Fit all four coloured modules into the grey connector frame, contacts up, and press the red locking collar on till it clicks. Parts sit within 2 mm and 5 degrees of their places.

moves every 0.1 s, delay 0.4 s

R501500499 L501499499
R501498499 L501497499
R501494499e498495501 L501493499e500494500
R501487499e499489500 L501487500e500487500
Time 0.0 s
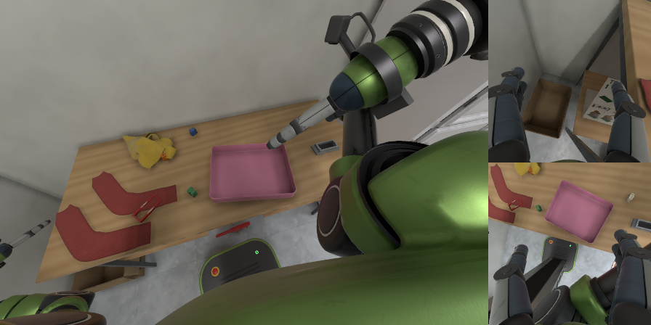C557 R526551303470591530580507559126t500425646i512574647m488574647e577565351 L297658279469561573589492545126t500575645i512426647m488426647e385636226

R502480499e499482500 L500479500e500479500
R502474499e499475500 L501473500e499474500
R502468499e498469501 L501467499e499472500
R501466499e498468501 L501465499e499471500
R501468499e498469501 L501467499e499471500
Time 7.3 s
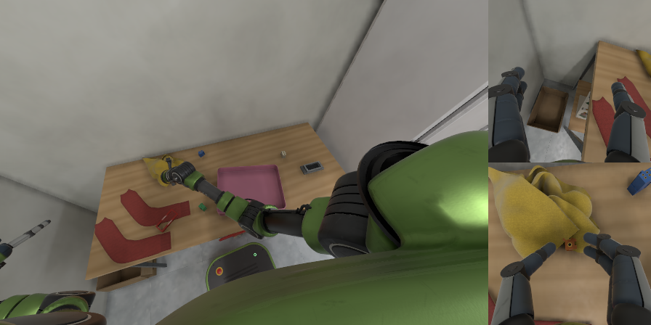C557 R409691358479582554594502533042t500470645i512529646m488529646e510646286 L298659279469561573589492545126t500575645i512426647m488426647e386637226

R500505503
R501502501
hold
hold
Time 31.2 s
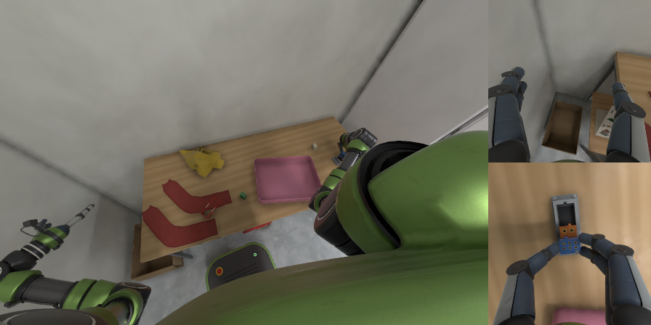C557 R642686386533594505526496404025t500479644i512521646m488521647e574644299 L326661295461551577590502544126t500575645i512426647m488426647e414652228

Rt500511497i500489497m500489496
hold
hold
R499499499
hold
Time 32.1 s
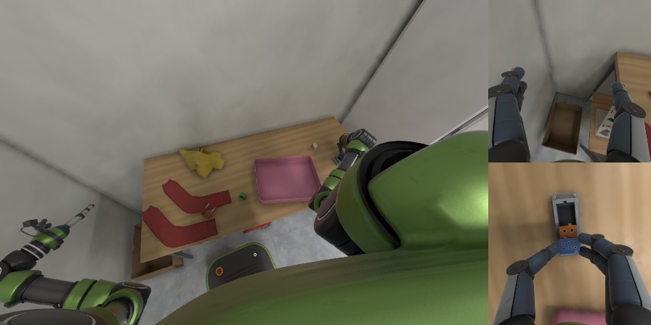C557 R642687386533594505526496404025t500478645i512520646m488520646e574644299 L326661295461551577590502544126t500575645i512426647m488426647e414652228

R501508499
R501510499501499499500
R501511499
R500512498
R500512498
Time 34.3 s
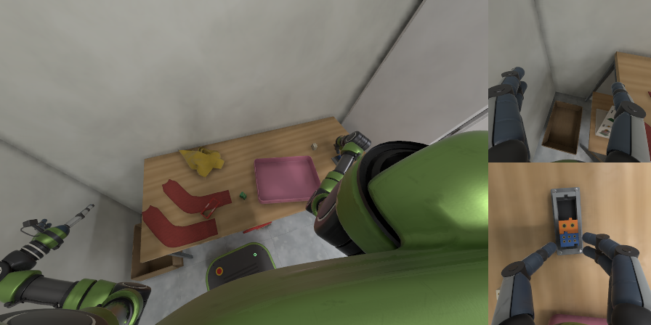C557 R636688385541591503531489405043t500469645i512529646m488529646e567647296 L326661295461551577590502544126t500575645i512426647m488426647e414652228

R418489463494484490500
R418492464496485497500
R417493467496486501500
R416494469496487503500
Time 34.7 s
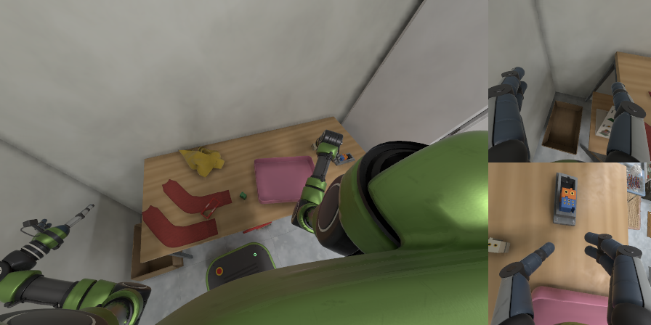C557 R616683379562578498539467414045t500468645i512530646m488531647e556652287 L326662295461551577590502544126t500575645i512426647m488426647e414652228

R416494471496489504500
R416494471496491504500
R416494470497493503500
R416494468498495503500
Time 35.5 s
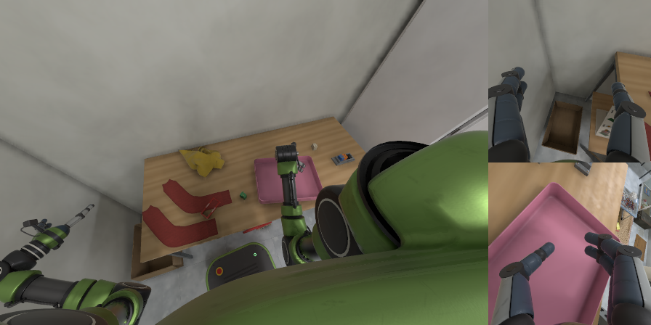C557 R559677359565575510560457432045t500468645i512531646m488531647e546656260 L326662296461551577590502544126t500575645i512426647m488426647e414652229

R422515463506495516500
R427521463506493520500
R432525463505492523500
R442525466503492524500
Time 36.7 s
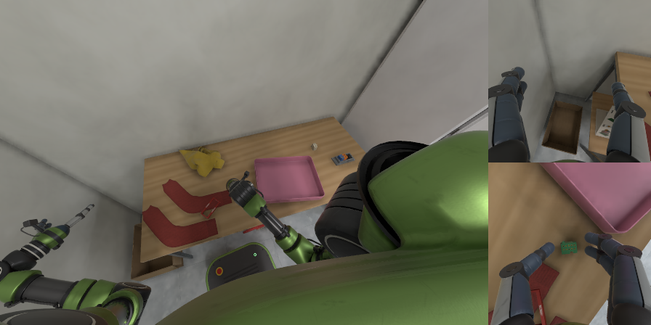C557 R498688330525593527581495442045t500468645i512531646m488531647e561654249 L326662296462551577590502544126t500575645i512426647m488426647e414652229

hold
hold
R502500500
hold
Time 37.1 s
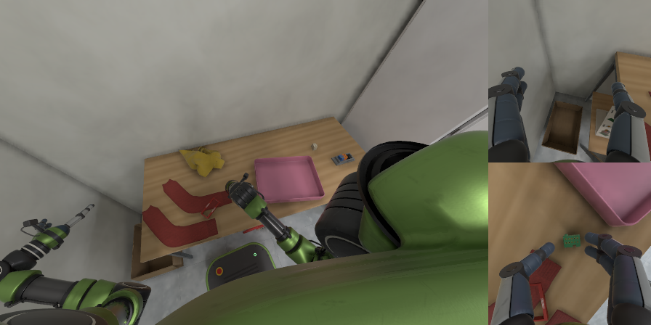C557 R496689329522594526581497442045t500468645i512531646m488531647e562654249 L326662296462551577590502544126t500575645i512426647m488426647e414652229

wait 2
R503503500
R505508500
R505515500501499500500
R504519500
R502517500
R501512500
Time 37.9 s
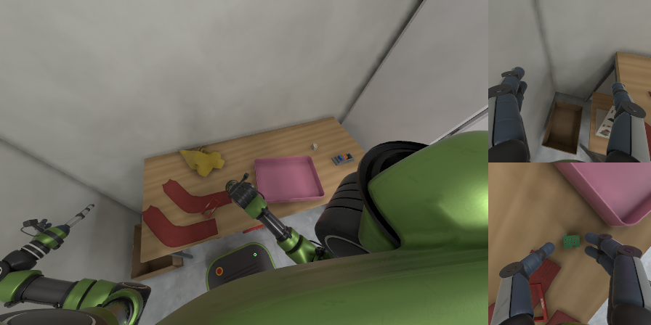C557 R497689330522594526581497442045t500468645i512531646m488531647e562653248 L326662296462551577590502544126t500575645i512426647m488426647e414652229

R501507500
hold
hold
hold
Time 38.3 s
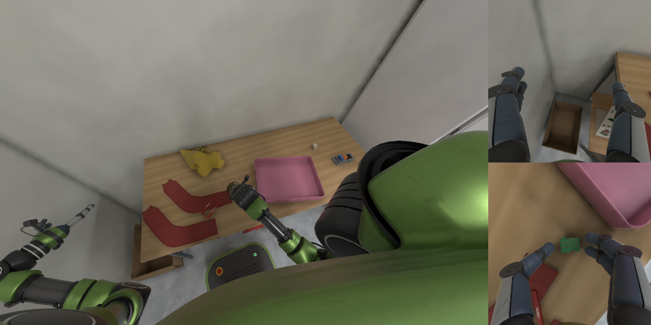C557 R498695330522594527582497442045t500468645i512531646m488531647e563653247 L326662296462551577590502544126t500575645i512426647m488426647e414652229

hold
Rt500504500i500496500m500496500
Rt500512500i500488500m500488500
Rt500512500m500488500
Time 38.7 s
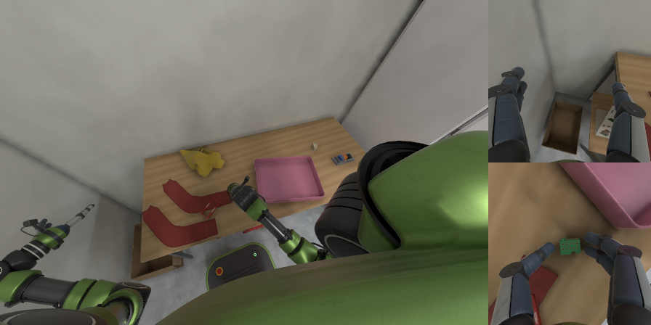C557 R498696330522594527582497442045t500468645i512531646m488531647e563653247 L326662296462551577590502544126t500575645i512426647m488426647e414652229

Rt500512500i500488500m500488500
Rt500501500i500500499m500499500
Rt500505497i500497498m500496498
Rt500510495i500493497m500493496
Rt500512495i500491497m500491496
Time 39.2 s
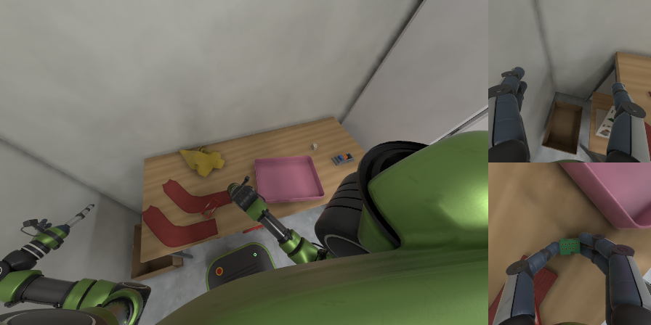C557 R498696330522594527582497443027t500478646i512522647m488522647e563653247 L326662296462551577590502544126t500575645i512426647m488426647e414652229

Rt500512496i500490497m500490497
hold
hold
R501494499
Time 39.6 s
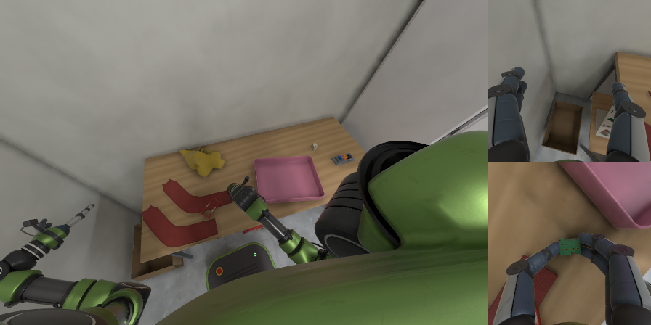C557 R498696330522594527582497443025t500479644i512521646m488521646e563653247 L326662296462551577590502544126t500575645i512426647m488426647e414652229

R501488499
R501478499
R502469500
R506465506500501498500
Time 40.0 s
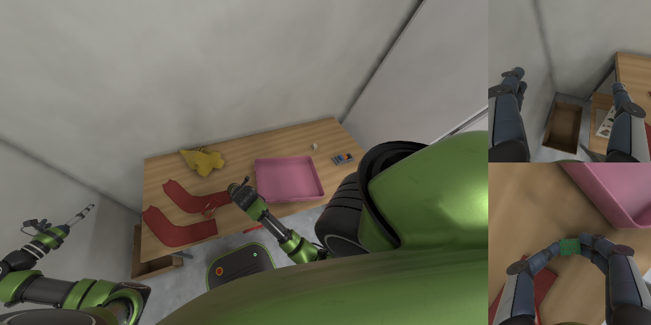C557 R498696330522594527582497442025t500479644i512521646m488521646e563653247 L326662296462551577590502544126t500575645i512426647m488426647e414652229

R514465513501503496500
R528471526502506491500
R543478537504508487500
R557483545504511483500
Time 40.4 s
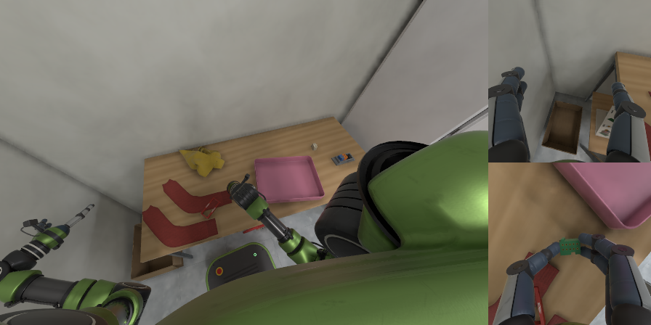C557 R498689330522594527582498443025t500479644i512521646m488521646e563653247 L326662296462551577590502544126t500575645i512426647m488426647e414652229

R566486548503512480500
R572487546502512480500
R576487542501511480500
R580488537500511481500
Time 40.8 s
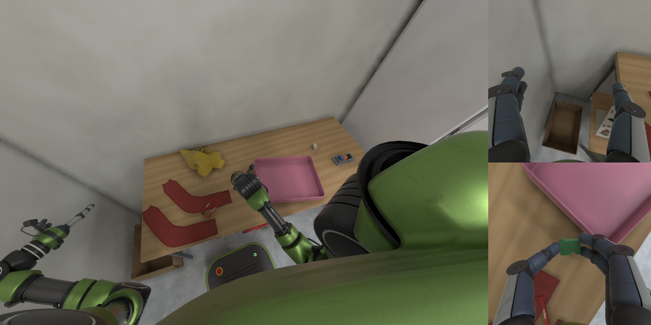C557 R509680340535590528576490436025t500479644i512521646m488521646e556655250 L326662296462551577590502544126t500575645i512426647m488426647e414652229

R583489533499510483500
R585492529498509486500
R587496525498507490500
R588501523499506494500
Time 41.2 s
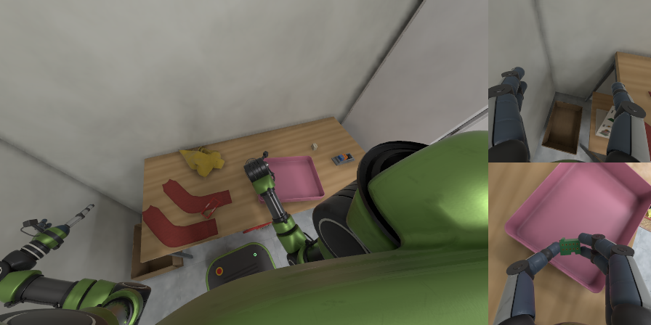C557 R530676352554581523566477428025t500479644i512521646m488521646e550656254 L326662296462551577590502544126t500575645i512426647m488426647e414652229

R588504523501505498500
R587506526501506500500
R587506528500508502500
R587504530497511501500
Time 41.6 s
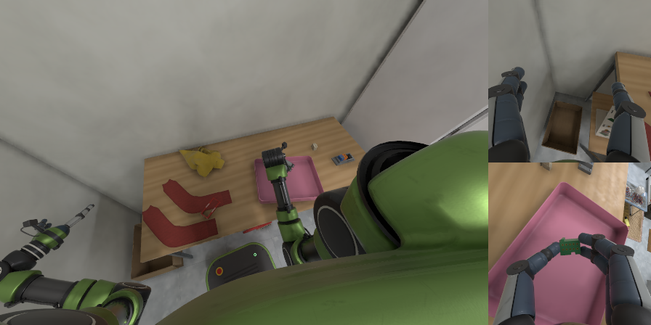C557 R560674362567573515554466423025t500479644i512521646m488521646e546656260 L326662296462551577590502544126t500575645i512426647m488426647e414652229

R587501530494513501500
R587499529492514502500
R588498527492513504500
R588501526495512508500
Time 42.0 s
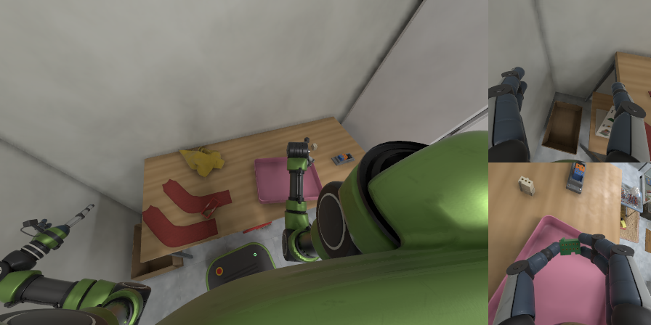C557 R588675371567574509547467419025t500479644i512521646m488521646e546656271 L326662296462551577590502544126t500575645i512426647m488426647e414652229

R588505525499510512500
R585511524506509517500
R580516522512509520500
R571518518517509521500
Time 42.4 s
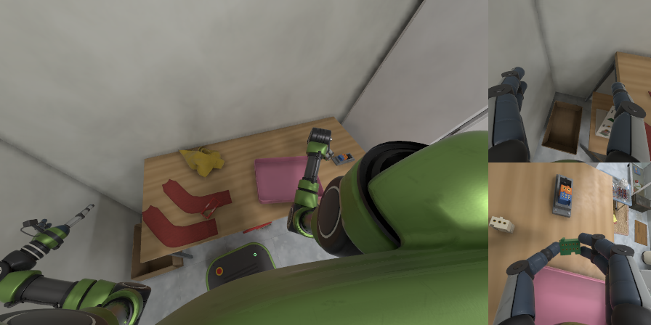C557 R615675379564576493537461416025t500479644i512521646m488521646e556651291 L326662295462551577590502544126t500575645i512426647m488426647e414652228

R560517514519509520500
R544512509517507515500
R530508505514505511500
R516504502509503506500
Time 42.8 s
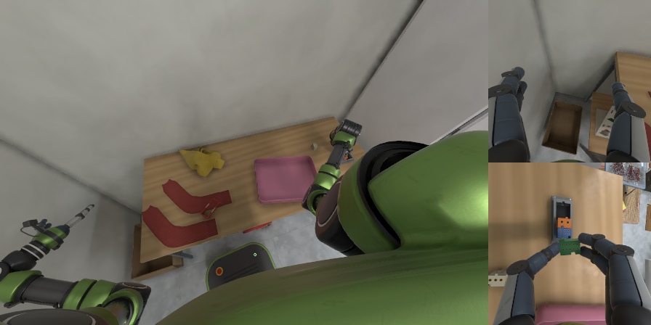C557 R640680386547588494534475409025t500479644i512521646m488521646e572642303 L326661295462551577590502544126t500575645i512426647m488426647e414652228

Rt500510497m500489497
hold
hold
hold
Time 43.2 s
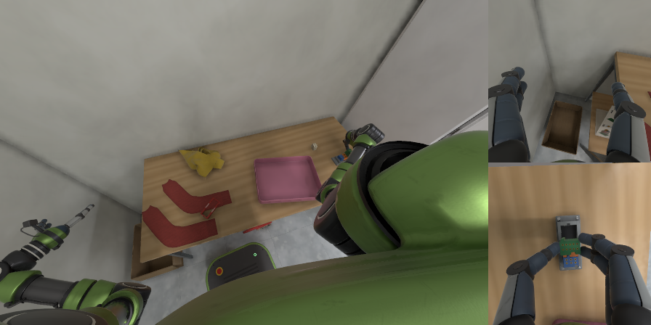C557 R652684389534594506530495405025t500479644i512521646m488521646e581638304 L326661295461551577590502544126t500575645i512426647m488426647e414652228

hold
hold
R499498498
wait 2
R499499499
hold
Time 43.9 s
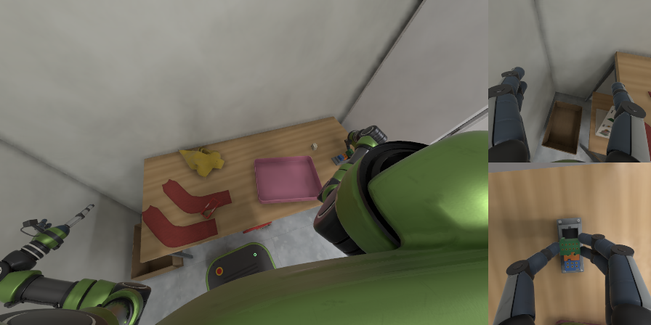C557 R653684389534594507529497404025t500479645i512521646m488521646e582638304 L326661295461551577590502544126t500575645i512426647m488426647e414652228

hold
R500500499
R500501499500500501500
R501503499
R501504499
R501505498500500501500
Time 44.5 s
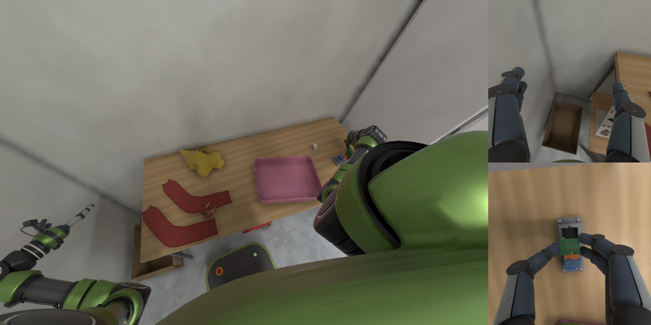C557 R652684389534594507529497404025t500479645i512521646m488521646e582638304 L326661295461551577590502544126t500575645i512426647m488426647e414652228

R500504498
hold
hold
hold
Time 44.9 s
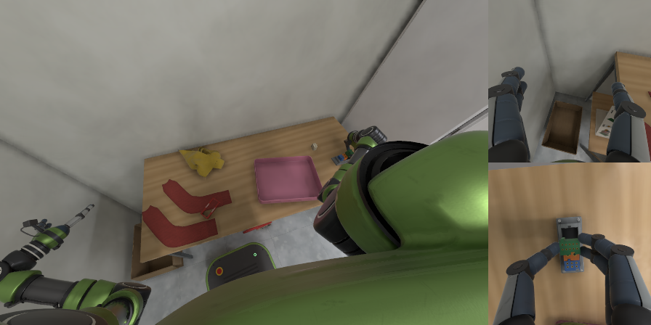C557 R652686389533594507529497404025t500479645i512521646m488521646e582638304 L326661295461551577590502544126t500575645i512426647m488426647e414652228

hold
R500502499
R500505499
R499508499
R499510499
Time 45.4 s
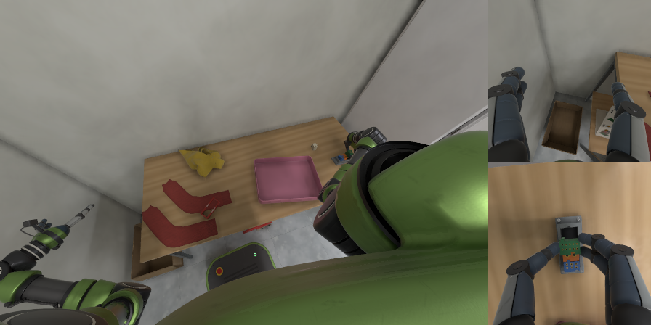C557 R652686389532594507529497404025t500479645i512521646m488521646e582638304 L326661295461551577590502544126t500575645i512426647m488426647e414652228

R499511499
R500512499
R500511499
R499511499
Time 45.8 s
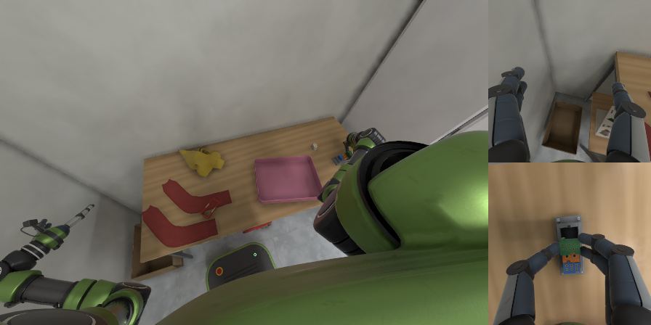C557 R652689389532594507529497404025t500479645i512521646m488521646e582638304 L326661295461551577590502544126t500575645i512426647m488426647e414652228

R500507500
hold
hold
hold
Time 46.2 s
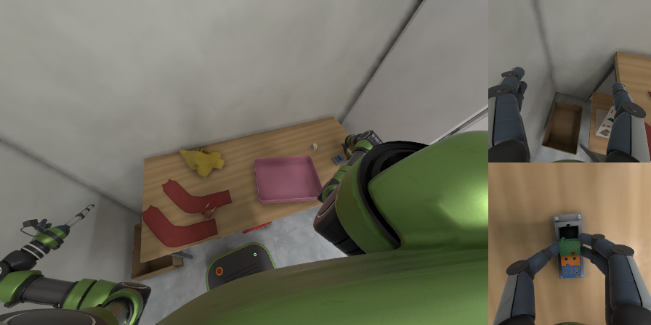C557 R652693389532594507529497404025t500479645i512521646m488521646e582638304 L326661296461551577590502544126t500575645i512426647m488426647e414652228

hold
Rt500505499i500495499m500495499
R500500500t500499500i500499500m500499500
R500499500t500499500i500502500m500502500
R499498500t500498500i500503500m500503500
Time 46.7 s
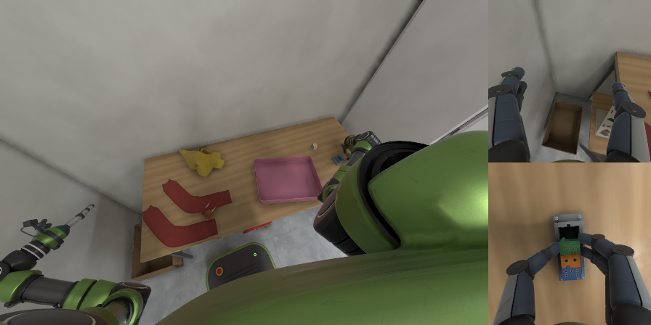C557 R653693389532594507529497404025t500479645i512521646m488520646e582638304 L326662296461551577590502544126t500575645i512426647m488426647e414652229

R499492500t500497500i500504500m500504500
R496485500502500499500t500492500i500508500m500508500
R487475504507500495500m500508500
R473468510513500490500t500494500m500505500
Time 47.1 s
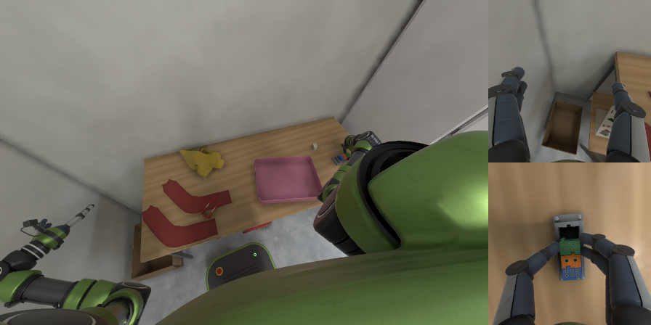C557 R652693389532594507529497404029t500477645i512523646m488523646e582638304 L326661296461551577590502544126t500575645i512426647m488426647e414652228

R454468519519501486500
R438473526522502485500
R426486532515503491500
R422498536506505500500
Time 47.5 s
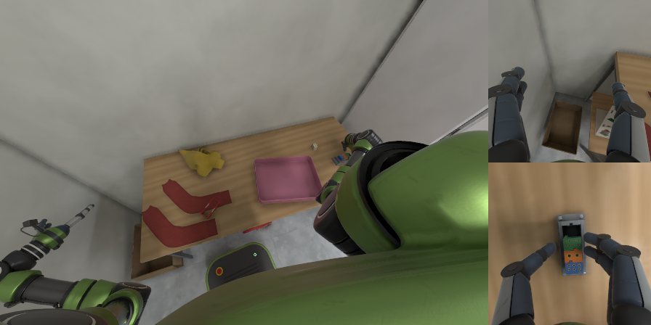C557 R649687390536593512529501404044t500469645i512530646m488530646e578641301 L326661295461551577590502544126t500575645i512426647m488426647e414652228

R427511536493506508500
R436521533484507513500
R453521525482507513500
R469517517484505510500
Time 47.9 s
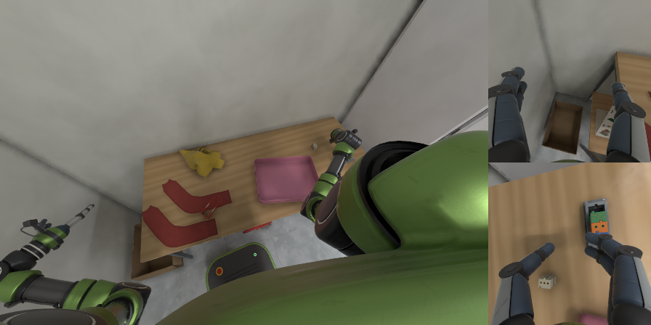C557 R632681399547584526528514405046t500468645i512531646m488531646e567648295 L326661296461551577590502544126t500575645i512426647m488426647e414652229

R483509508490503506500
hold
hold
hold
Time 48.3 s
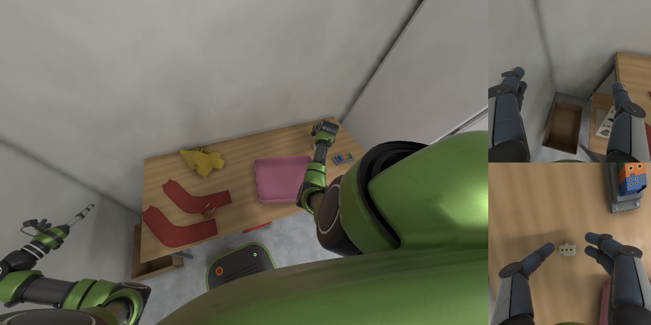C557 R611687409537593508519501402046t500468645i512531646m488531646e563643307 L326661295461551577590502544126t500575645i512426647m488426647e414652228

R500500499
hold
hold
hold
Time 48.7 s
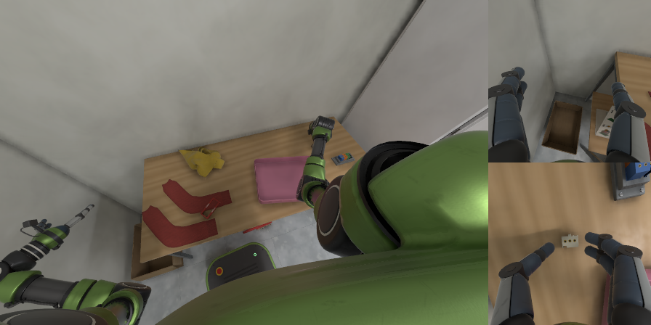C557 R609688410534594504518497402046t500468645i512531646m488531646e563641310 L326661295461551577590502544126t500575645i512426647m488426647e414652228

R501500499
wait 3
R502504499
R503509500
R503515500
R502519500
R501517499
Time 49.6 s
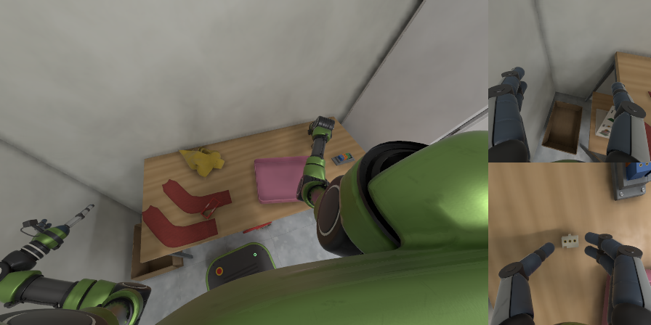C557 R609689410534594504518497402046t500468645i512531646m488531646e563641310 L326661295461551577590502544126t500575645i512426647m488426647e414652228

R500512499
R500506499
hold
hold
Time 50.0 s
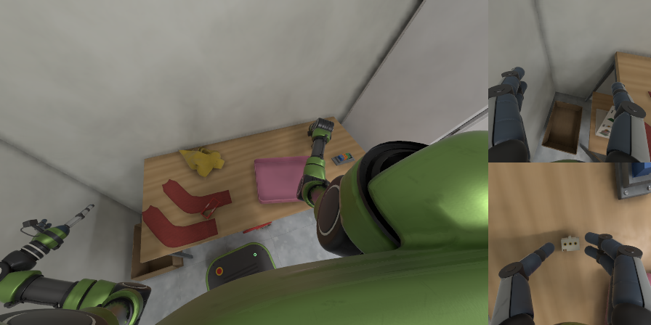C557 R610694411534594504518497402046t500468645i512531646m488531646e563641310 L326661295461551577590502544126t500575645i512426647m488426647e414652228

hold
Rt500503500i500496500m500496500
Rt500511500i500489500m500488500
Ri500489500
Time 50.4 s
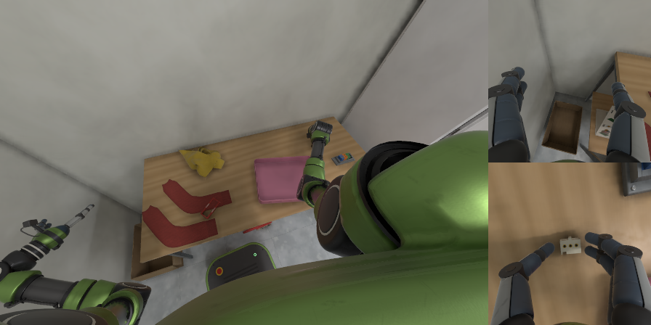C557 R610696411534594504518497402046t500468645i512531646m488531646e563641310 L326661295461551577590502544126t500575645i512426647m488426647e414652228

Rt500511500i500489500m500488500
Rt500503500i500499500m500499500
Rt500504499i500498499m500497499
Rt500509496i500494497m500494497
Rt500511495i500491496m500490496
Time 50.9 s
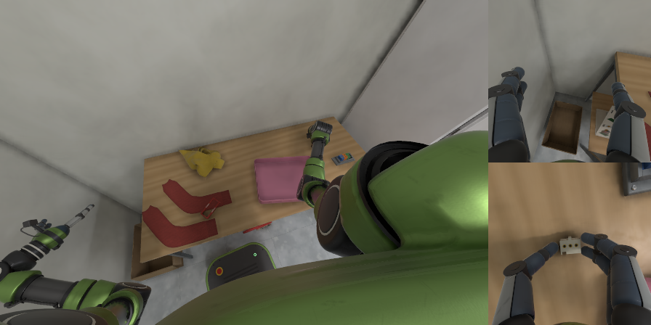C557 R610696411534594504518497402028t500477645i512522647m488521647e563641310 L326661295461551577590502544126t500575645i512426647m488426647e414652228

Ri500491497
Rt500512497i500490498m500489497
Ri500490498
hold
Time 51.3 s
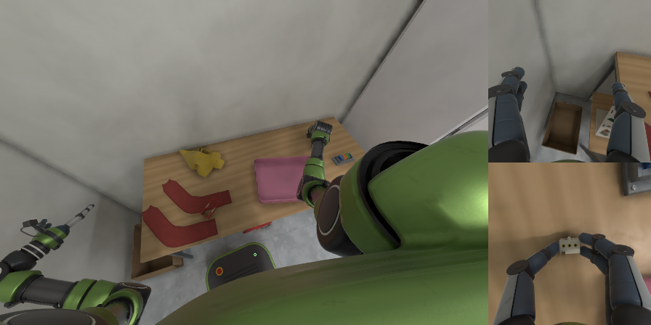C557 R610696411534594504518497402026t500478645i512522646m488521647e563641310 L326661295461551577590502544126t500575645i512426647m488426647e414652228

Rt500512496
hold
hold
hold
